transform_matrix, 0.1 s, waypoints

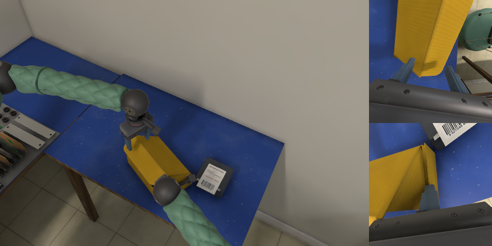R 685 -162 88, 44 20 -88, -17 -94 -29, 0. L 719 23 204, -4 0 -100, -97 23 4, 70. Base. Camera 247 -460 1154, 53 33 -78, 57 -82 5
right matrix: 0.884 -0.168 0.436 0.685 -0.276 -0.941 0.196 -0.162 0.377 -0.293 -0.878 0.088; gripper: 0.000
left matrix: -0.234 -0.972 -0.036 0.719 -0.972 0.234 0.004 0.023 0.005 0.036 -0.999 0.204; gripper: 0.070
base: 0.000 0.000 0.000

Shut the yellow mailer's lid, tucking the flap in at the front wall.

right matrix: 0.889 -0.168 0.427 0.686 -0.273 -0.942 0.198 -0.164 0.369 -0.292 -0.882 0.084
left matrix: -0.293 -0.955 -0.045 0.710 -0.956 0.292 0.017 -0.005 -0.003 0.048 -0.999 0.197
base: 0.000 0.000 -0.001
